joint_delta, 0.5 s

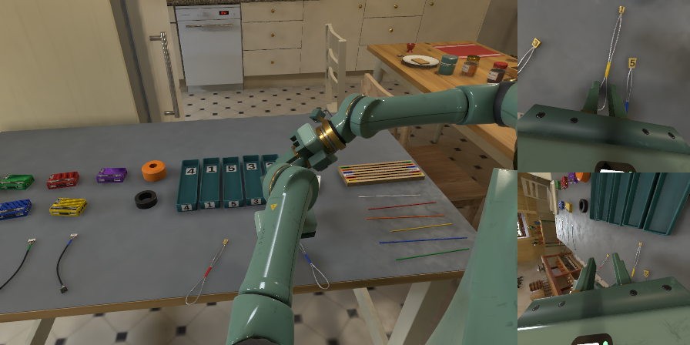R joints 26 76 -30 124 77 -43 85, 490 -279 136, 63 46 -63, -23 -66 -72, 30. L joints 53 -20 -65 67 62 -109 58, 428 -195 14, 17 -18 -97, -73 -69 0, 17. Torso joints 308. Camera 191 228 556, 46 -67 -58, -83 -56 -2

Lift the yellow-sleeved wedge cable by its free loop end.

R499501500501499500501500 L532499491464623410507497
